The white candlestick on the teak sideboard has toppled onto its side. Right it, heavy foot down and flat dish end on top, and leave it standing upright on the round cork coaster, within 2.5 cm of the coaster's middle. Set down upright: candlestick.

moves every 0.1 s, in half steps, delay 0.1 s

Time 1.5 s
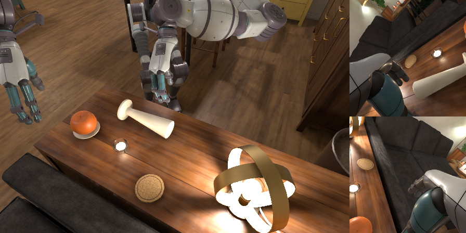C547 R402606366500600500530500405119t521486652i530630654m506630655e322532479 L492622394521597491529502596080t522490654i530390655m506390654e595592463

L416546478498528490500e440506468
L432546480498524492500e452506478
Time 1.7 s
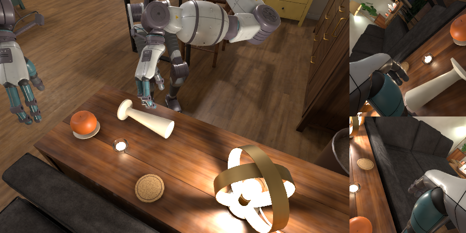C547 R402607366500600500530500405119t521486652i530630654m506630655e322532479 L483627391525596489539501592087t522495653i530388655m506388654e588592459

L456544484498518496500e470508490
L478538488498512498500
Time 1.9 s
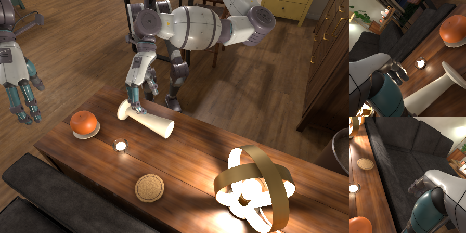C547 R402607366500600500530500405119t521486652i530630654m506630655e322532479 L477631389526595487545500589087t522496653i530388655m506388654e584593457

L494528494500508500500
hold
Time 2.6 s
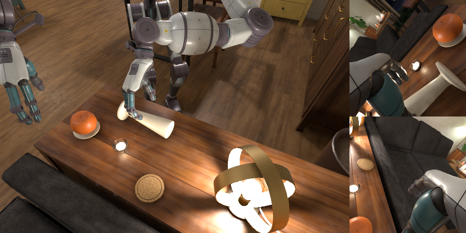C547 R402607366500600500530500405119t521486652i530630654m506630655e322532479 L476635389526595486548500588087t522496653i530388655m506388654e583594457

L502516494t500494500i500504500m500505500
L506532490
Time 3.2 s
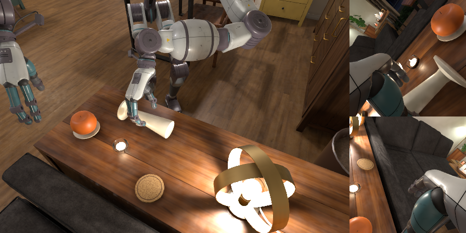C547 R402607366500600500530500405119t521486652i530630654m506630655e322531479 L478645385526595486548500588073t522488653i530395655m506396654e584598460

L510536494t500496500i500505500m500505500
L508524496t499496500i500505500m500505500
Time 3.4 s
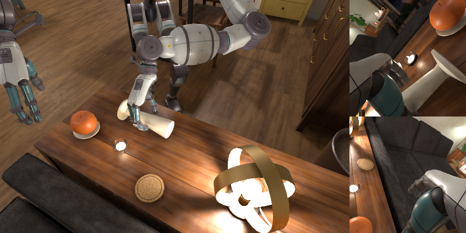C547 R402607366500600500530500405119t521486652i530630654m506630655e322531479 L479649384526595485547500588067t522486653i530397655m506399655e584600461

L504514498t499496500i500505500m500505500
L500504500t500496500i500505500m500505500
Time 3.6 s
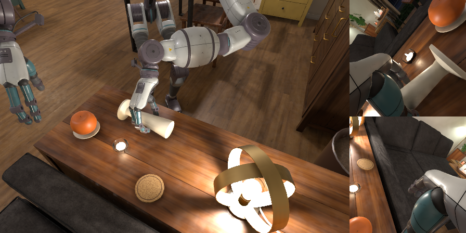C547 R402606366500600500530500405119t521486652i530630654m506630655e322531479 L480652384526595485547500588062t521484653i530400655m506402655e584600462

Lt500496500i500505500m500505500
Lt500496500i500505500m500505500
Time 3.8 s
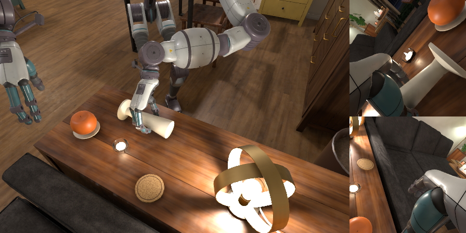C547 R402607366500600500530500405119t521486652i530630654m506630655e322531479 L480652384526595485548500588056t521481653i530404655m506405655e584600462

Lt500496500i500505500m499500500
Lt500501500i500505500m500499500
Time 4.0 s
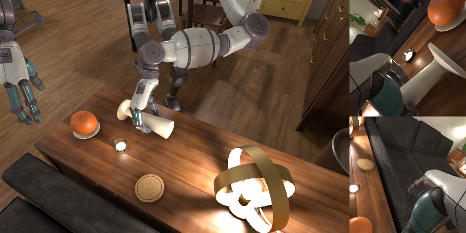C547 R402607366500600500530500405119t521486652i530630654m506630655e322531479 L480652384526595485548501588053t521480653i530407655m506407655e584600462

Li500506500
Li500502500
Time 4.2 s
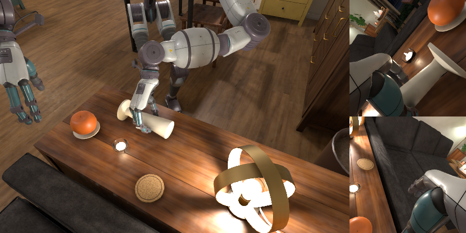C547 R402607366500600500530500405119t521486652i530630654m506630655e322531479 L480652384526595485548501588053t521480653i530409655m506405655e584600462

Lt501486499i500506499m500505499
Lt502474496i500513497m500508498
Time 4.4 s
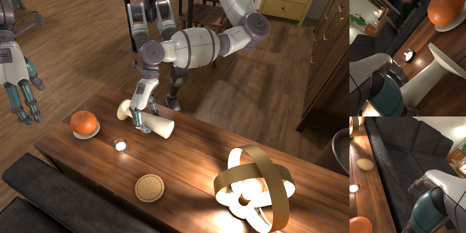C547 R402607366500600500530500405119t521486652i530630654m506630655e322531479 L480652384526595485548501588053t521481653i530411655m506406655e584600462

Lt502467493i500518495m500510497
Li500519495m500510497
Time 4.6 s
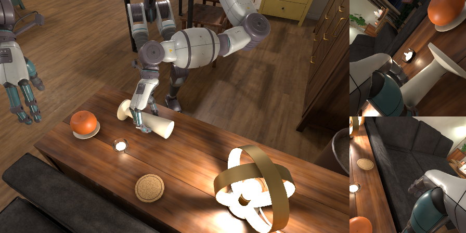C547 R402607366500600500530500405119t521486652i530630654m506630655e322531479 L480652384526595485547500588047t522477653i530412655m506407654e584600462

Lt502468492i500520495m500512497
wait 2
L500486498
L500470496500498504500
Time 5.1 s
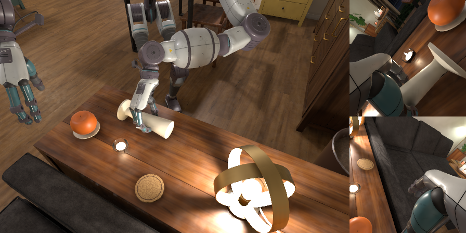C547 R402607366500600500530500405119t521486652i530630654m506630655e322531479 L480651384526595485548500588047t522477653i530411655m506407654e584600462

L502458492498494510500
L502454490498488518500e514498508
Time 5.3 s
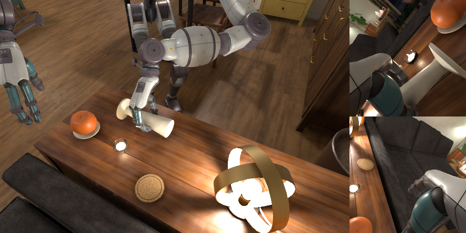C547 R402607366500600500530500405119t521486652i530630654m506630655e322531479 L480647383524596485546502589047t522477653i530411655m506407654e585600462

L506456484496484526500e518504514
L506454478496482530500
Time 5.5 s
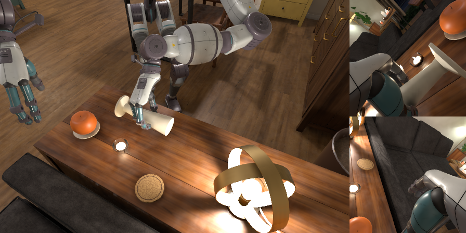C547 R402606366500600500530500405119t521486652i530630654m506630655e322531479 L480643382516598485540507591047t522477653i530411655m506407654e587600463

L508458472494480532500
L506458468494478532500
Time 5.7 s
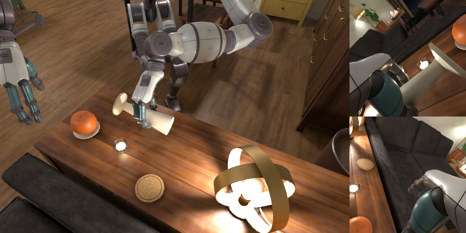C547 R402607366500600500530500405119t521486652i530630654m506630655e322531479 L481638379506599484533513594047t522477653i530411655m506407654e588602465

L508464464494478532500
L508466460494480532500
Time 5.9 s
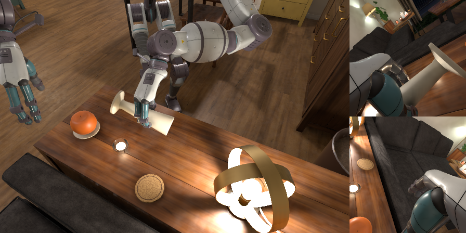C547 R402607366500600500530500405119t521486652i530630654m506630655e322531479 L481635375496598483523518596047t522477653i530411655m506407654e589604467

L510472460494480534500e502522520
L508472458494480534500e500524518
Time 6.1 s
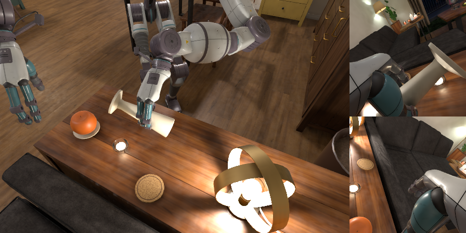C547 R402607366500600500530500405119t521486652i530630654m506630655e322531479 L481632371485597481514522597047t521477653i530411655m506407654e589607470

L508476458494478532500e492528518
L508478456494478532500e486532518
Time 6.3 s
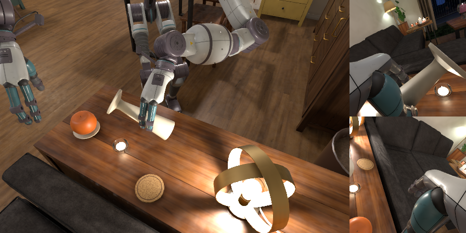C547 R402607366500600500530500405119t521486652i530630654m506630655e322531479 L482629366475594477504524597047t521477653i530411655m506407654e588610471

L508480456494478532500e484532520
R500500500 L508482454492480532500e478534520
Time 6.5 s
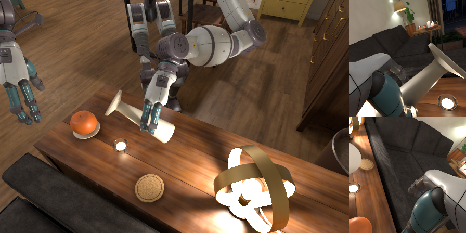C547 R402607366500600500530500405119t521486652i530630654m506630655e322531479 L483627361467590474494526596047t521477653i530411655m506407654e586613473

L506484454492480532500e474536520
L506486454494478534500e470538518
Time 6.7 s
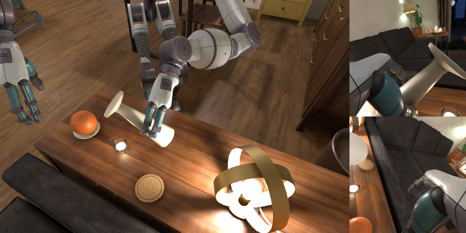C547 R402606366500600500530500405119t521486652i530630654m506630655e322532479 L483626356458585469484527595047t521477653i530411655m506407654e584616475

L506488454494478534500e464538516
L506490454494478532500e458538516
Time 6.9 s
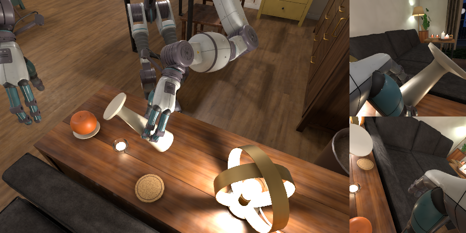C547 R402607366500600500530500405119t521486652i530630654m506630655e322532479 L483624351451579464474525593047t521477653i530411655m506407654e580620476

L506492454492478532500e454536516
L506494452492478532500
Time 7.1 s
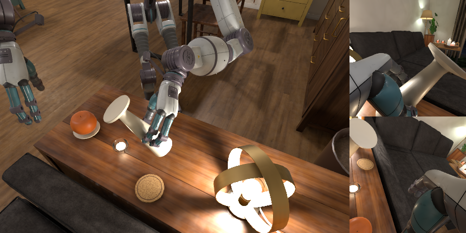C547 R402607366500600500530500405119t521486652i530630654m506630655e322532479 L484623346445573459464523590047t521477653i530411655m506407654e576623478

L504496452494478532500
L504498452494478534500
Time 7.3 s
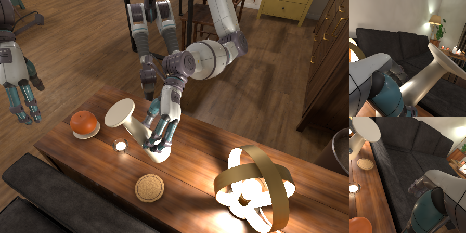C547 R402607366500600500530500405119t521486652i530630654m506630655e322532479 L484623340440565453455520587047t521477653i530412655m506407654e570627479

L504502454494478532500
L504502454492478532500e428530510
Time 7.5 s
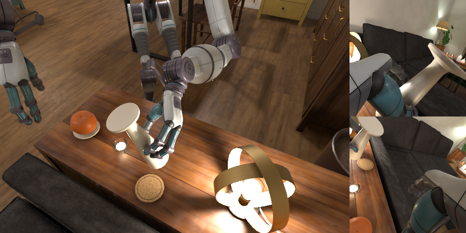C547 R402607366500600500530500405119t521486652i530630654m506630655e322532479 L485623336437559449448517584047t520477653i530412655m506407655e567628479

L502502452492478532500e424526508
L500508456494478532500t505469493e422522506
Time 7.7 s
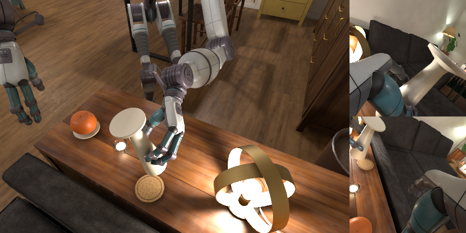C547 R402607366500600500530500405119t521486652i530630654m506630655e322532479 L486623330434548442439511578047t520477653i530412655m506407655e557632481

L500512462496480528500e438512502
L500516468496484522500e458504498
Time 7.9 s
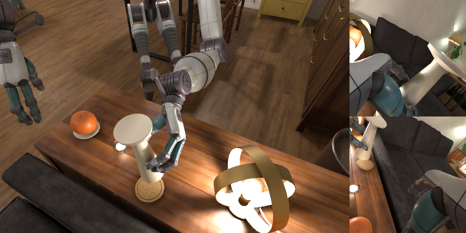C547 R402607366500600500530500405119t521486652i530630654m506630655e322532479 L486624325434540437433505574047t521477653i530412655m506407655e550634481

L500516476496488516500e474500496
L500520484496492510500e484502498
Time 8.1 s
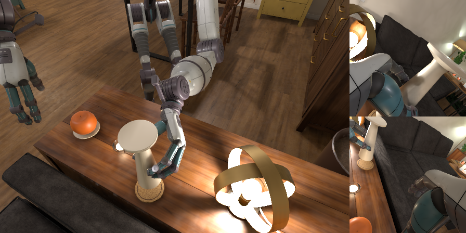C547 R402607366500600500530500405119t521486652i530630654m506630655e322532479 L486626322434535434429501571047t521477653i530411655m506407655e548634480

L498512494e490502500
L498504498500498502500e494500500
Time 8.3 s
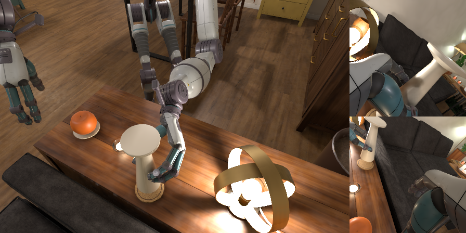C547 R402607366500600500530500405119t521486652i530630654m506630655e322532479 L486628321434533432428501570047t521477653i530412655m506407655e547634480

Le498498500
hold
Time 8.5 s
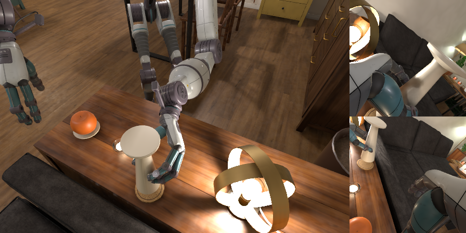C547 R402607366500600500530500405119t521486652i530630654m506630655e322532479 L486628321434533432428500570047t521477653i530411655m506407655e546634480

hold
L500506502e506500500
